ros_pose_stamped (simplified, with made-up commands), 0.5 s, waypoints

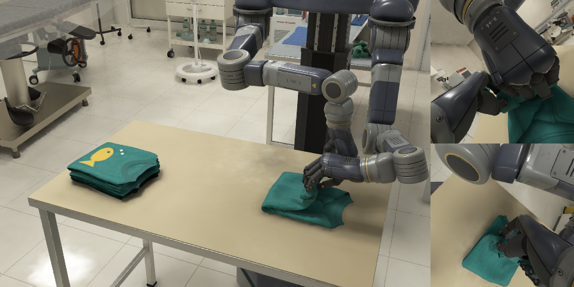R 424 128 91, 0 -53 -85, 0 85 -53, 2, tips 15 41 123, 21 58 126, 4 58 126, -13 52 122, -27 53 109. L 520 121 90, 0 -53 -85, 0 85 -53, 4, tips 16 -41 122, 21 -60 125, 4 -60 126, -13 -54 121, -28 -55 109. Base. Camera 1511 301 729, -80 -37 -47, -41 91 -1
right_pose: {position: {x: 0.4243, y: 0.1280, z: 0.0911}, orientation: {x: 0.001, y: 0.961, z: -0.277, w: 0.002}}
right_gripper: {position: 0.0018}
right_thumb: {thumb_x: 0.0154, thumb_y: 0.0412, thumb_z: 0.1233}
right_index: {index_x: 0.0205, index_y: 0.0579, index_z: 0.1257}
right_middle: {middle_x: 0.0041, middle_y: 0.0581, middle_z: 0.1257}
right_ring: {ring_x: -0.0130, ring_y: 0.0519, ring_z: 0.1219}
right_little: {little_x: -0.0274, little_y: 0.0534, little_z: 0.1091}
left_pose: {position: {x: 0.5202, y: 0.1215, z: 0.0897}, orientation: {x: 0.001, y: -0.961, z: 0.278, w: 0.001}}
left_gripper: {position: 0.0035}
left_thumb: {thumb_x: 0.0162, thumb_y: -0.0413, thumb_z: 0.1223}
left_index: {index_x: 0.0209, index_y: -0.0598, index_z: 0.1254}
left_middle: {middle_x: 0.0043, middle_y: -0.0598, middle_z: 0.1257}
left_ring: {ring_x: -0.0128, ring_y: -0.0539, ring_z: 0.1215}
left_little: {little_x: -0.0279, little_y: -0.0553, little_z: 0.1094}
base: {forward: 0.0000, left: 0.0000, turn_left: 0.000}

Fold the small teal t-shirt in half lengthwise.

right_pose: {position: {x: 0.4244, y: 0.1390, z: 0.0615}, orientation: {x: -0.001, y: 0.953, z: -0.304, w: 0.001}}
right_gripper: {position: 0.0000}
right_thumb: {thumb_x: 0.0178, thumb_y: 0.0600, thumb_z: 0.1151}
right_index: {index_x: 0.0199, index_y: 0.0444, index_z: 0.1205}
right_middle: {middle_x: 0.0046, middle_y: 0.0513, middle_z: 0.1226}
right_ring: {ring_x: -0.0129, ring_y: 0.0514, ring_z: 0.1217}
right_little: {little_x: -0.0273, little_y: 0.0538, little_z: 0.1091}
left_pose: {position: {x: 0.5210, y: 0.1309, z: 0.0599}, orientation: {x: 0.000, y: -0.953, z: 0.304, w: -0.001}}
left_gripper: {position: 0.0000}
left_thumb: {thumb_x: 0.0172, thumb_y: -0.0575, thumb_z: 0.1155}
left_index: {index_x: 0.0202, index_y: -0.0474, index_z: 0.1208}
left_middle: {middle_x: 0.0041, middle_y: -0.0531, middle_z: 0.1229}
left_ring: {ring_x: -0.0127, ring_y: -0.0530, ring_z: 0.1211}
left_little: {little_x: -0.0278, little_y: -0.0553, little_z: 0.1094}
